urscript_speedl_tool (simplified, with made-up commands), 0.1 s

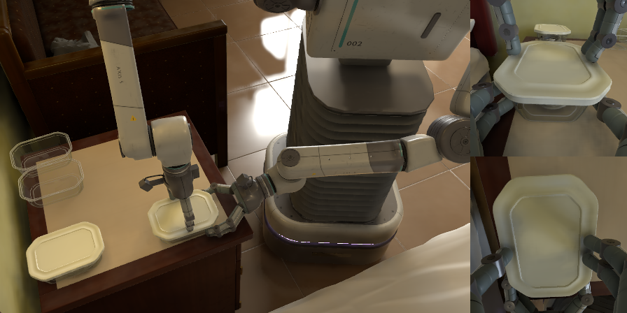R -119 806 582, 0 100 0, -38 0 93, 81, tips 0 -51 146, 12 47 146, -12 47 146. L -69 851 598, -90 23 -36, -37 0 93, 90, tips 0 57 146, 12 -53 147, -12 -48 146. Camera 1424, 0 73 68, 100 -1 0

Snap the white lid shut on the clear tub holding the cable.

right: speedl(in_tool([-0.007, 0.004, 0.051, 0.00, 0.00, 0.00]), a=5)
right: rq_move(89)
right: set_thumb([0.000, 0.000, 0.000])
right: set_index([0.000, 0.009, 0.000])
right: set_middle([0.000, 0.010, -0.001])
left: speedl(in_tool([0.000, 0.000, 0.000, 0.00, 0.00, 0.00]), a=5)
left: rq_move(103)
left: set_thumb([0.000, 0.000, 0.000])
left: set_index([0.000, 0.000, 0.000])
left: set_middle([0.000, 0.000, 0.000])
